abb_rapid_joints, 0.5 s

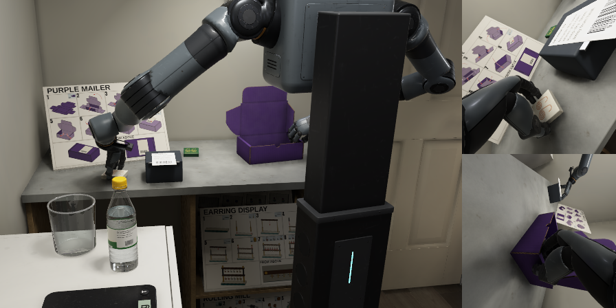R joints 10 57 -46 106 66 -22 -75, 520 -192 909, 61 1 -79, -1 100 0, 4, tips 18 39 122, 25 58 123, 6 60 122, -14 60 122. L joints -10 55 -11 87 71 -29 -41, 474 509 878, 15 16 -98, -89 45 -6, 53, tips 16 -14 123, 27 -83 124, 6 -83 124, -15 -79 121. Torso joints 846. Base. Camera -1048 625 1457, 89 -31 -33, -32 -95 2
T_ROB_R: MoveAbsJ [9.9,56.6,-46.2,105.7,65.6,-21.7,-75.2], vmax, fine, tool0;
T_ROB_R: g_MoveTo 3.9;
T_ROB_R: Set_thumb [17.5,38.6,121.6];
T_ROB_R: Set_index [24.6,58.4,123.4];
T_ROB_R: Set_middle [5.6,59.7,122.5];
T_ROB_R: Set_ring [-13.7,59.5,121.9];
T_ROB_L: MoveAbsJ [-10.5,55.1,-10.8,86.5,71.2,-28.7,-41.5], vmax, fine, tool0;
T_ROB_L: g_MoveTo 52.6;
T_ROB_L: Set_thumb [16.1,-13.8,123.4];
T_ROB_L: Set_index [26.8,-82.7,124.4];
T_ROB_L: Set_middle [5.6,-83.2,124.1];
T_ROB_L: Set_ring [-15.4,-78.9,121.1];
Set_torso [846.2];
Set_base [0.0,0.0,0.0];

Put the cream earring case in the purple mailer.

T_ROB_R: MoveAbsJ [10.0,56.5,-46.4,105.4,65.6,-21.8,-75.3], vmax, fine, tool0;
T_ROB_R: g_MoveTo 0.0;
T_ROB_R: Set_thumb [22.5,62.6,110.6];
T_ROB_R: Set_index [23.6,40.3,115.3];
T_ROB_R: Set_middle [5.6,54.6,120.4];
T_ROB_R: Set_ring [-13.7,57.3,120.9];
T_ROB_L: MoveAbsJ [-14.8,61.9,-7.6,103.2,70.0,-34.9,-36.3], vmax, fine, tool0;
T_ROB_L: g_MoveTo 37.4;
T_ROB_L: Set_thumb [18.1,-25.7,121.6];
T_ROB_L: Set_index [25.8,-73.7,124.4];
T_ROB_L: Set_middle [5.6,-77.2,124.2];
T_ROB_L: Set_ring [-15.5,-76.2,121.1];
